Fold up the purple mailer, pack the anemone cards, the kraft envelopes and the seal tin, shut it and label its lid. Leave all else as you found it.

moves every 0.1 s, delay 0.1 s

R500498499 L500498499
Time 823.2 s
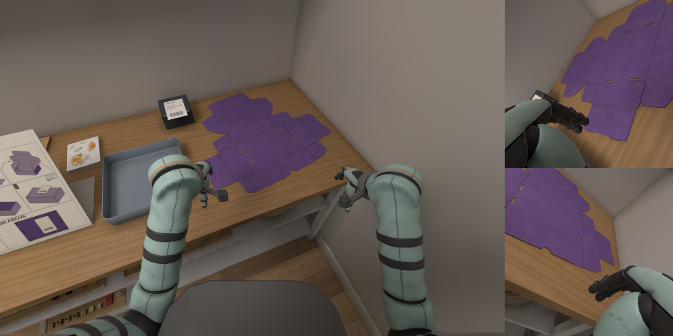C553 R562630325500600500500500600081t513490603i518589604m503590605e572625241 L470623325500600500500500400080t513510603i518411604m503411605e449625248 E500551

E509497
E533490
R499499499 L499499499 E566481
E599471
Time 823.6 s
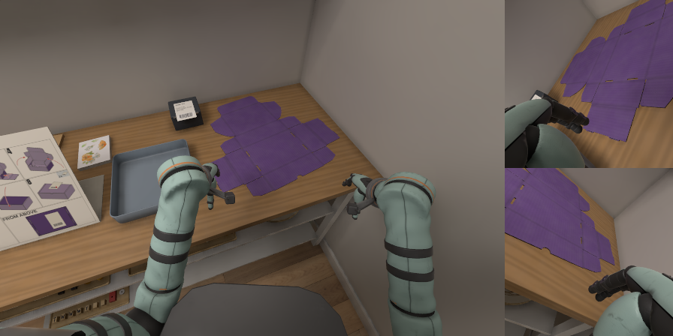C552 R570631320500600500508500600081t513490603i518589604m503590605e572626235 L478624327500600500493500400080t513510603i518411604m503411605e451625252 E504550

E623464
E634461
E630462
E612468
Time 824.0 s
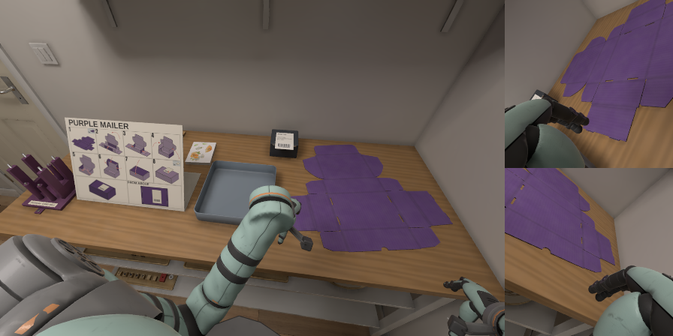C543 R605634271500600500557500582081t513490603i518589604m503590605e565629196 L529627323500600500444500417080t513510603i518411604m503411605e468628271 E534541

E580477
hold
hold
hold
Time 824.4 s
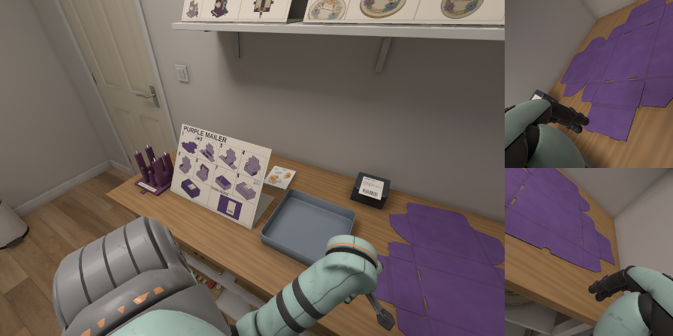C537 R613637233500600500581500559081t513490603i518589604m503590605e551632175 L559629307500600500420500441080t513510603i518411604m503411605e485631279 E554536

hold
hold
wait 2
R515499507501500499500e518496498
R532500515502499498500e531493501
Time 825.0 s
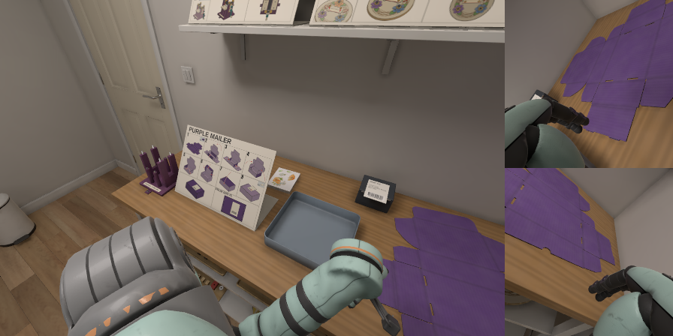C537 R614637232500600500581500558081t513490603i518589604m503590605e551632175 L560629306500600500419500441080t513510603i518411604m503411605e485631279 E554536

R541501520502499497500e534491508
R544501521502499496500
R544501521502499496500
R544501522503499496500
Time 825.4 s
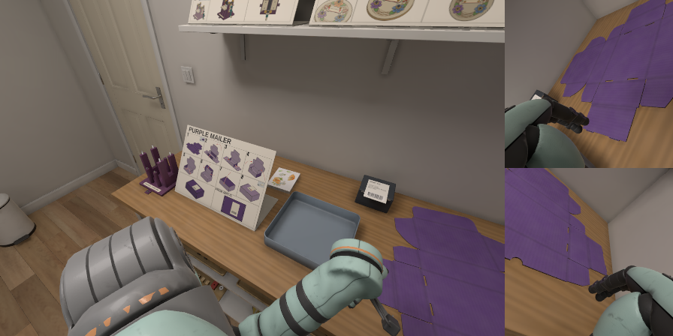C537 R633638240504600502580496559081t513490603i518589604m503590605e565628177 L560629306500600500419500441080t513510603i518411604m503411605e485631279 E554536

R544500522503499496500
R544500522503499496500
R545501521503500496500
R544501521503500496500
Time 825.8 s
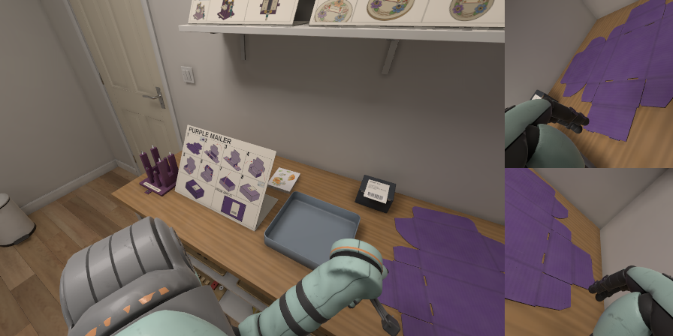C537 R653640250507600506579490560081t513490603i518589604m503590605e579621184 L560629306500600500419500441080t513510603i518411604m503411605e485631279 E554536

R541500520503499496500
R535499517503499496500
R520498510
R506498503
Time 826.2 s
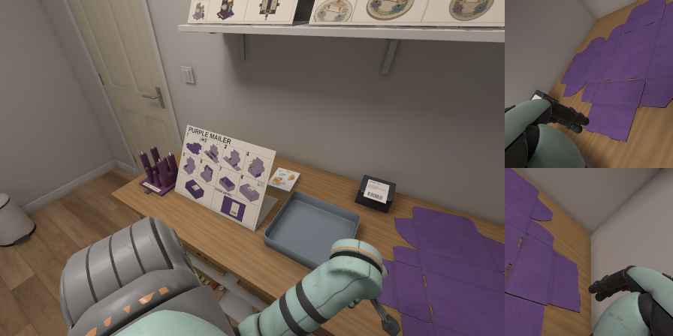C537 R669641258511599510578485560081t513490603i518589604m503590605e590611192 L559629306500600500419500441080t513510603i518411604m503411605e485631278 E554536

R500498500500500498500
hold
hold
hold
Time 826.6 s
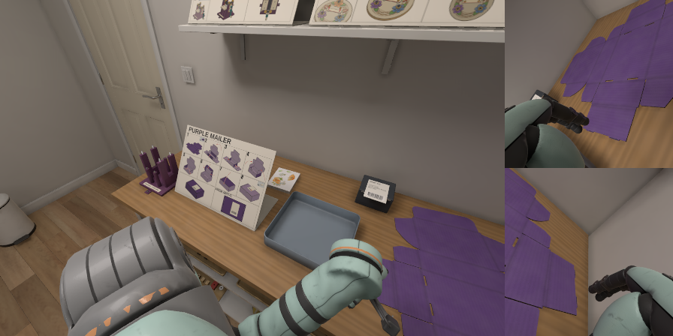C537 R670641258513599510578484560081t513490603i518589604m503590605e591610193 L560629306500600500419500442080t513510603i518411604m503411605e485631278 E554536

hold
R498497501
hold
R498497500
hold
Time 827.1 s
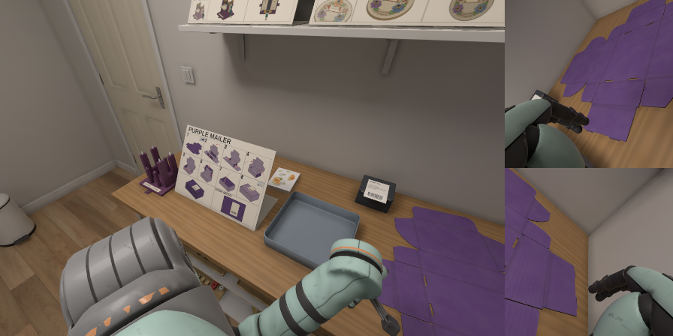C537 R670640258513599510578484560081t513490603i518589604m503590605e591610193 L560629306500600500419500441080t513510603i518411604m503411605e485631278 E554536

hold
hold
Re498501504
Re494503510
Re492504513
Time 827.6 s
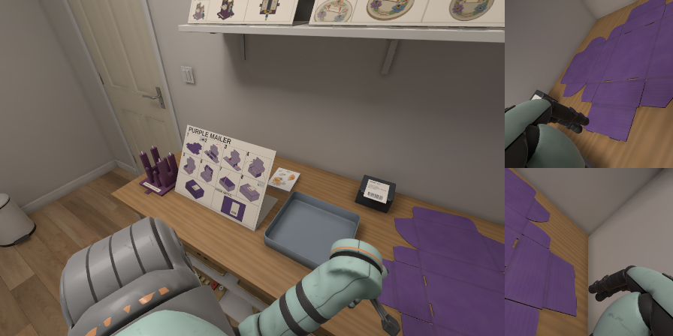C537 R670640258513599510578484560081t513490603i518589604m503590605e590610194 L560629306500600500419500441080t513510603i518411604m503411605e485631278 E554536

hold
hold
hold
B500499501
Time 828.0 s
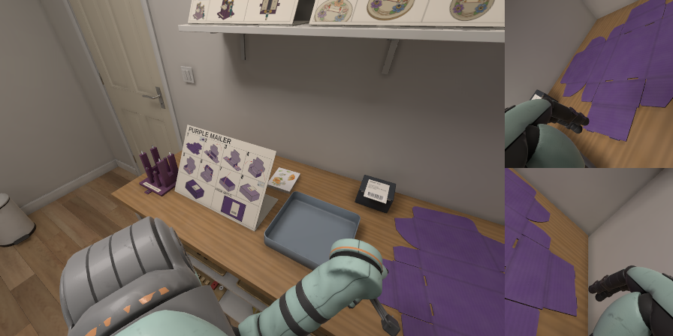C537 R670640258513599510578484560081t513490603i518589604m503590605e589611197 L560629306500600500419500441080t513510603i518411604m503411605e485631278 E554536

B499492507
B497481517
B496468528
B496457537
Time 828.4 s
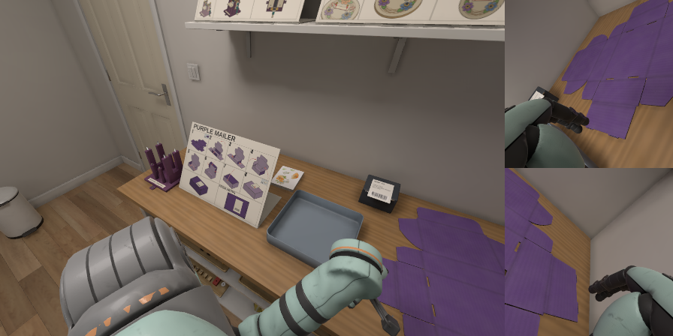C537 R671640257513599509578484560081t513490603i518589604m503590605e589611195 L560630305501600499419500441080t513510603i518411604m503411605e486631277 E554536

B495448545
B494442550
B494438553
B495438554
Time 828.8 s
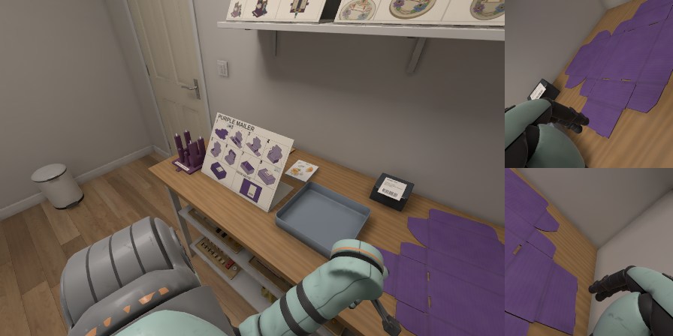C537 R670640258513599510578484560081t513490603i518589604m503590605e587611198 L560629306500600500419500442080t513510603i518411604m503411605e485631282 E554536

B495441552
B495446546
B495454539
B496465530
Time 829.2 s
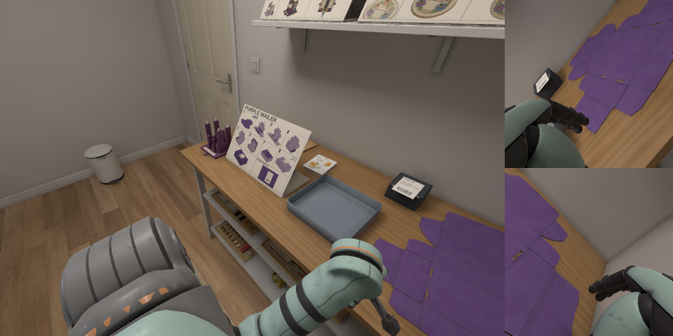C536 R670640259513599510578484560081t513490603i518589604m503590605e587611199 L560629307500600500419500442080t513510603i518411604m503411605e484631282 E554536

B497477520
B499490509
hold
hold
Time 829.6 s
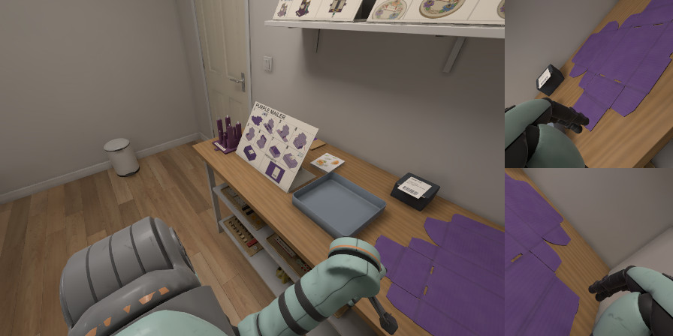C536 R670640260513599510578484560081t513490603i518589604m503590605e587612199 L559629307500600500419500442080t513510603i518411604m503411605e484631281 E554536

hold
hold
hold
hold
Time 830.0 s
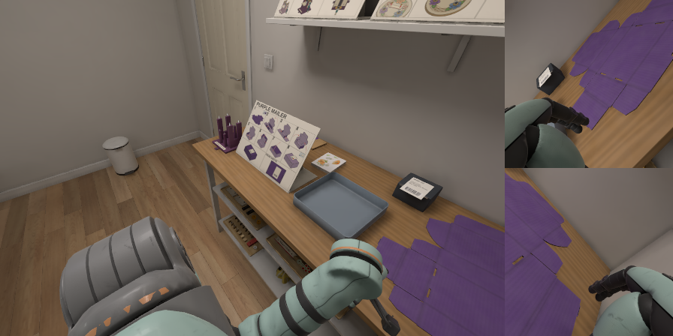C537 R670640258513599510578484560081t513490603i518589604m503590605e589611197 L560629306500600500419500441080t513510603i518411604m503411605e485631278 E554536

hold
hold
L511506508499497500500e505498518
L525513515499494501500e511495536
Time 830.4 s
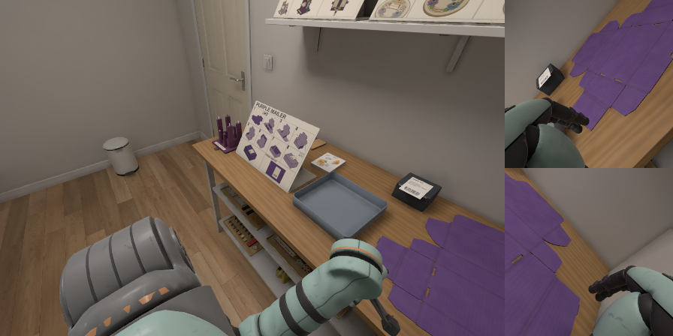C537 R670640258513599510578484560081t513490603i518589604m503590605e589611197 L560630306500600499419500441080t513510603i518411604m503411605e485631278 E554536

L533518519499493501500e515491546
L537520522499492501500e518485550
L538520523499491501500e521480549
L538519523499491500500e524474546
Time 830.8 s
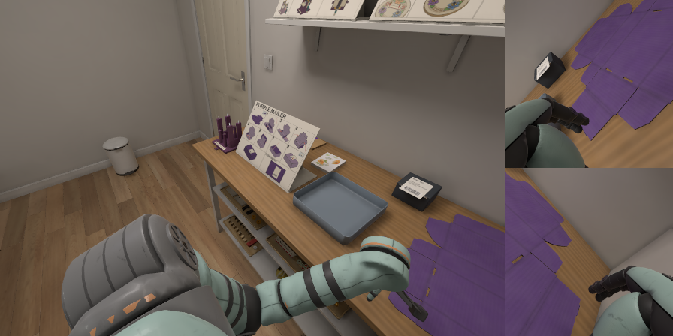C537 R670640258513599510578484560081t513490603i518589604m503590605e588611197 L576638315497600498427497432080t513510603i518411604m503411605e491627296 E554536

L537520523499491500500e527470541
L536519523498491500500e531470530
L533517521498491500500e532475514
L529514518499493500500
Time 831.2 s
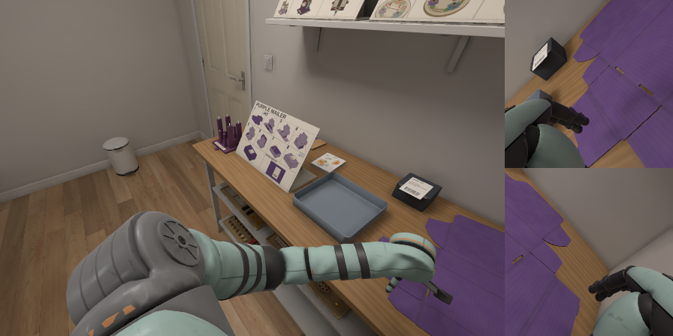C537 R670640258513599510578484560081t513490603i518589604m503590605e588611197 L592648324495600495437493423080t513510603i518411604m503411605e504615312 E554536

L517507510
L504501503500499499500
hold
hold
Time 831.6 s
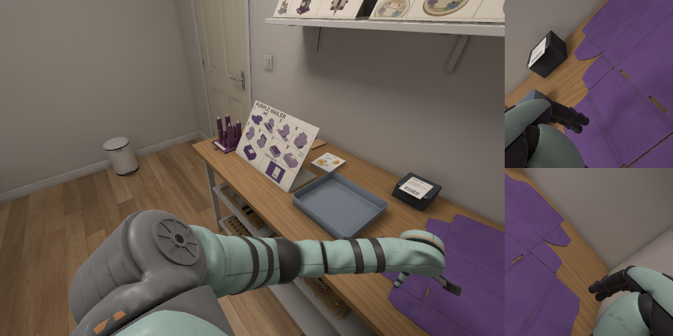C537 R670640258513599510578484560081t513490603i518589604m503590605e588612197 L598651328495600494441493420080t513510603i518411604m503411605e511609313 E554536

hold
hold
L500498499
hold
